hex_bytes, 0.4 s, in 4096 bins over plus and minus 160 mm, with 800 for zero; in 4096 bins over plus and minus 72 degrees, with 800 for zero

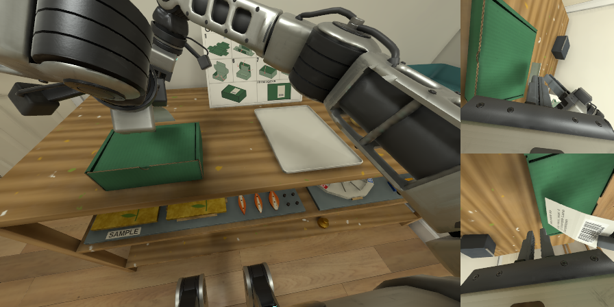R -192 185 383, -47 88 -7, 15 0 -99, 13. L -177 156 277, -40 62 68, -10 -77 64, 0. Base. Head -8 46. Camera 1143, 0 72 69, 100 0 0

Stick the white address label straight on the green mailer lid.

83285C8717EF805800E237F77368947FD813800FFF800800800800800
